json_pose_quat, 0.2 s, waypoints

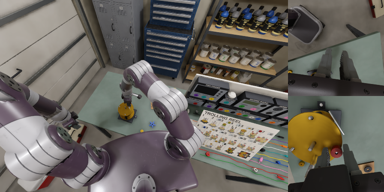R 450 6 136, 1 1 -100, 96 -29 1, 32. L 305 341 240, 0 0 -100, 87 50 0, 22. Base. Camera 11 -13 896, 53 -12 -84, -22 -98 0
{"right": {"position": [0.450, 0.006, 0.136], "rotation": [0.001, 0.803, 0.596, 0.006], "gripper": 0.032}, "left": {"position": [0.305, 0.341, 0.240], "rotation": [0.000, 0.501, 0.865, 0.003], "gripper": 0.022}, "base": [0.000, 0.000, 0.000]}

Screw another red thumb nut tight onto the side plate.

{"right": {"rotation": [0.006, 0.635, 0.772, 0.005]}, "left": {"rotation": [0.000, 0.498, 0.867, 0.002]}}
